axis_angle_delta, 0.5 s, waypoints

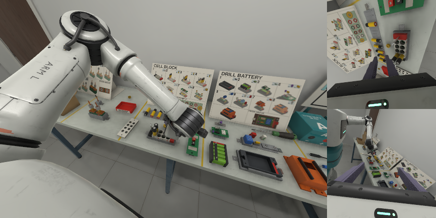R 309 -356 339, 44 87 -21, 89 -38 26, 128. L 493 191 137, 57 47 -67, -75 -2 -66, 30. Base. Head 27 40. Camera 146 39 515, 68 35 -64, 46 -89 0

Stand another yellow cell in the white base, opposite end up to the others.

right position: 0.0 0.0 0.0
left position: 7.3 -4.6 0.5; rotation: -0.76 -0.36 0.54 42.2; gripper: 3.4
base: 0.0 0.0 0.0
head: -0.1 0.0
